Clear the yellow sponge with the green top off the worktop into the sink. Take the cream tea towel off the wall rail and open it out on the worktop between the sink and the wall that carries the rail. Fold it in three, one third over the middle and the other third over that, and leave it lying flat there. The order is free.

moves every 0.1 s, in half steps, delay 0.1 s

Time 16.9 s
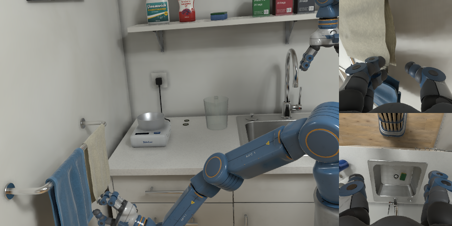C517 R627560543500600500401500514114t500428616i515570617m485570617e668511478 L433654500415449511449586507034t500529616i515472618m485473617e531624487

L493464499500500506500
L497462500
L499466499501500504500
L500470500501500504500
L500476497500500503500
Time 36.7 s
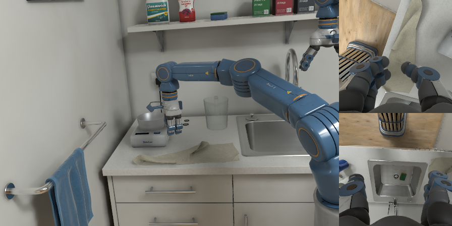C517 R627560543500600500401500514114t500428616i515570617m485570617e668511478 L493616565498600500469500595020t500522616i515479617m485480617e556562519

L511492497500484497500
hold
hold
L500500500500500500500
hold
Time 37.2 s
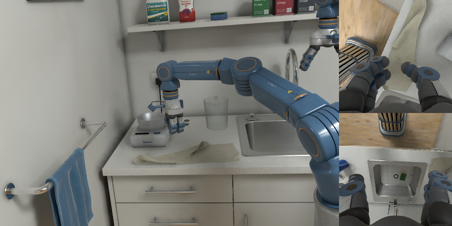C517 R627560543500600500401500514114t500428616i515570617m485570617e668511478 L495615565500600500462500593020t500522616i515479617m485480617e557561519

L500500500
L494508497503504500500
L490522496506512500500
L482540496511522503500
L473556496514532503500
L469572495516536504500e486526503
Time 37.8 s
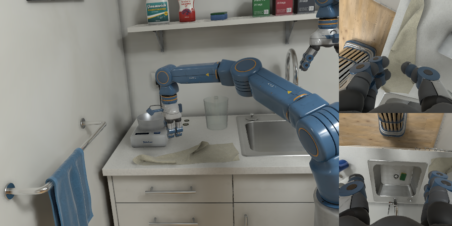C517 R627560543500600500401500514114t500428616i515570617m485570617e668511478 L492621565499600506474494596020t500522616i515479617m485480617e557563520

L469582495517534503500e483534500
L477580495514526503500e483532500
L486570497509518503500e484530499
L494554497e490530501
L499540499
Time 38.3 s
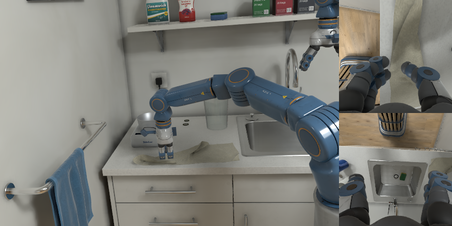C517 R627560543500600500401500514114t500428616i515570617m485570617e668511478 L486642564500599517499483599020t500522616i515480617m485480617e553572519

L499524499500500500500
L500510500
hold
hold
hold
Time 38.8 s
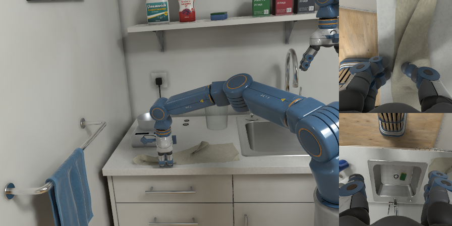C517 R627560543500600500401500514114t500428616i515570617m485570617e668511478 L485646564500599517499483599020t500522616i515480617m485480617e552574519

L500500500
hold
L501502499
L501502499
L500502500i500500501m500499501
L500502500
hold
Li500499501
L500502503
L503498508m500498501
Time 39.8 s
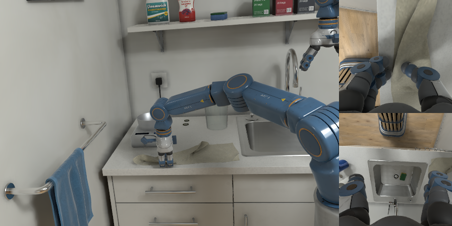C517 R627560543500600500401500514114t500428616i515570617m485570617e668511478 L485646564500599517499483599019t500522616i515480617m485480617e552574519

L504494518500496500500
L509494534500492500500m500499500
L510494544503486500500
L509496551506480500500
L503496554510476501500m500501500
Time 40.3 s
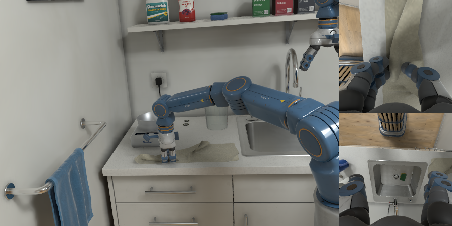C517 R627560543500600500401500514114t500428616i515570617m485570617e668511478 L488645573498598519488481598020t500522616i515479618m485479618e550577519

L496498555516472504500
L491496555521468507500
L485494552526468508500
L479494550527468510500
L472496545527466513500
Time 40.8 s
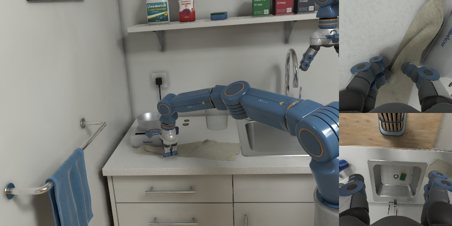C517 R627560543500600500401500514114t500428616i515570617m485570617e668511478 L485644588484592535463462585020t500522616i515479618m485480618e550580519

L468496544528466514500
L461494537528472517500
L455494531528478520500
L451496522528484520500e497524500
L449496515526490520500
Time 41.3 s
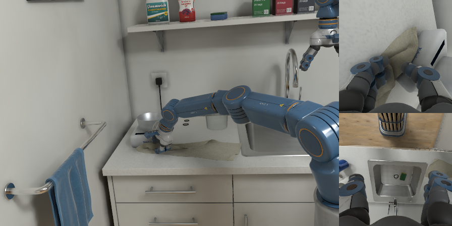C517 R627560543500600500401500514114t500428616i515570617m485570617e668511478 L474643598461577551453436561020t500522616i515479618m485480618e551585519

L453496507521496518500
L466498503517498514500
L480498500
L494498500503500503500
hold
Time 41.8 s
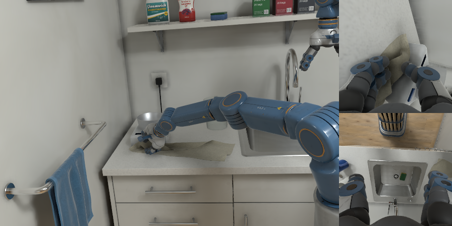C517 R627560543500600500401500514114t500428616i515570617m485570617e668511478 L466643599452566559459425551020t500522616i515479618m485480618e548588518

hold
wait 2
L501500501
L503502500500502500500
L501504487494502494500
L503504475487500487500
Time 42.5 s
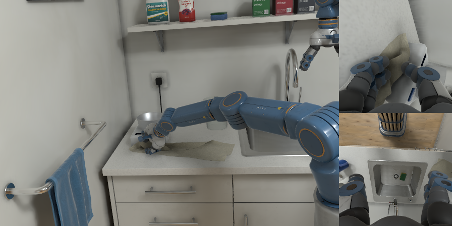C517 R627560543500600500401500514114t500428616i515570617m485570617e668511478 L467643599453566559459425552019t500522616i515480618m485480618e548587518

L502506455477498480500i500500499m500499500
L505506438469496475500
L505506429469494475500
L505504429470494476500i500499500
L509502431473494476500
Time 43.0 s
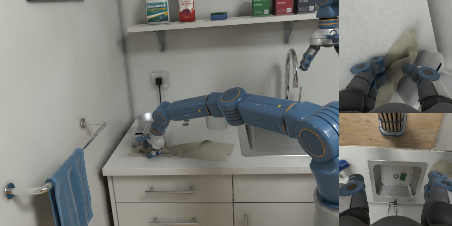C517 R627560543500600500401500514114t500428616i515570617m485570617e668511478 L468645584467586540444448565019t500522616i515480617m485480618e545583516

L511498435474496478500
L514478452479500482500
L514458469484506487500t500502500i500497501m500498500
L521440487487524493500t500508500i500492501m500492500e501470499
L534434500486542497500t500514500i500486501m500487500e509468503
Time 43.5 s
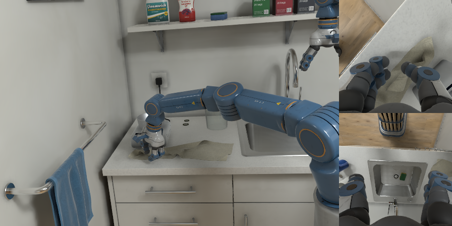C517 R627560543500600500401500514114t500428616i515570617m485570617e668511478 L471639571482596522439472574021t500523616i515479617m485479618e544576515

L547434507483556500500t500518500i500482500m500482500e514468508
L552438507482564502500t500519500i500480500m500480500
L557442508482570502500t500520500i500479500m500479500
L554444508483568500500t500519499i500480499m500480499
L542456505486554500500
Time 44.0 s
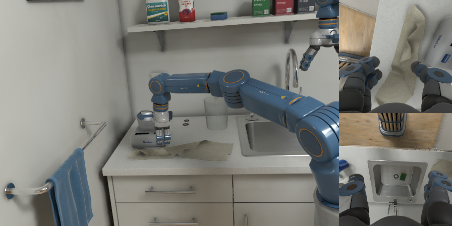C517 R627560543500600500401500514114t500428616i515570617m485570617e668511478 L484622573491599513491486599067t500546617i515456618m485456618e549567517

L528470503489536500500i500491499m500491499
L516484501494518500500
Lm500498500
hold
L499500499500500500500
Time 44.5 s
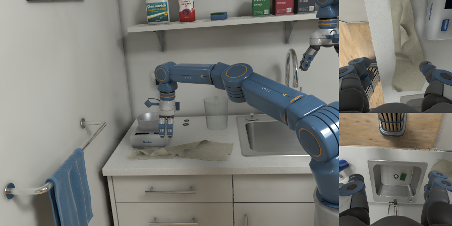C517 R627560543500600500401500514114t500428616i515570617m485570617e668511478 L490616574494599509514492599089t500557616i515445617m485445617e550565517

R501500499 L501500499500502500500t500497500i500503500m500503500
R510500496 L508504500500510500500t500491500i500509500m500509500
R521500490 L518508501497522500500t500487500i500512500m500512500
R539498483 L533518501496538501500t500488500i500512500m500512500
R554498477 L545526500496554501500t500488500i500512500m500512500
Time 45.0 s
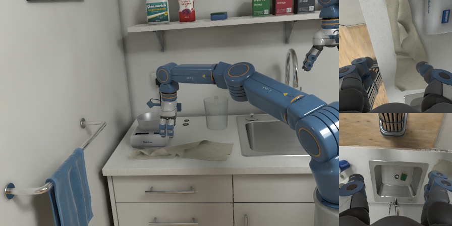C517 R631560541500600500401500514114t500428616i515570617m485570617e672509475 L493619574495600508530494595070t500547616i515454617m485454617e555564519

R569498470 L552528501496564501500t500499500i500501500m500501500e558494521
R576500465 L555528501494568503500t500497500i500502500m500502500
R578500464 L557530502494568503500t500496500i500504500m500504500
R578498464 L557530502496568501500
R580498464 L555532501496568501500t500495500i500505500m500505500
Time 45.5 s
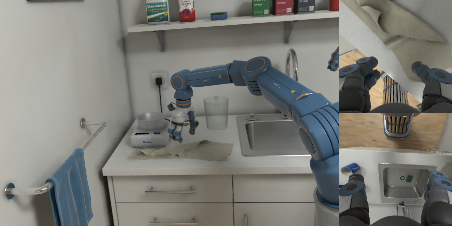C517 R652560532499600500401499514114t500428616i515570617m485570617e686504463 L508627575497600506581499559057t500540616i515460617m485460617e569562523

R580500464 L555530501494568503500t500499500i500501500m500501500
R579500465 L554530502494568503500t500497500i500502500m500502500e544500507
R579498465 L555530504494568503500t500499500i500501500m500501500e541502507
R579498465 L554530502494568503500t500497500i500502500m500502500e540500505
R579500463 L552530501496566501500t500499500i500502500m500502500e537498503
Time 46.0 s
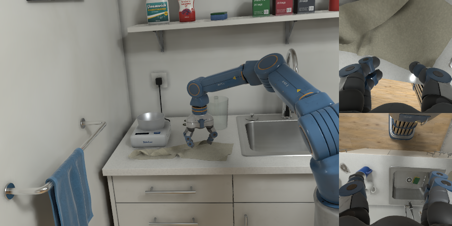C517 R674560523499600500401499514114t500428616i515570617m485570617e697502449 L523636576498600502600503498051t500537616i515463617m485463617e581561525

R579500463 L544532501496554501500t500501500
R576498465 L533534501497540500500t500501500
R569498470 L517534500499522499500
R559500474 L506534500500508500500
R542500480 L500526500
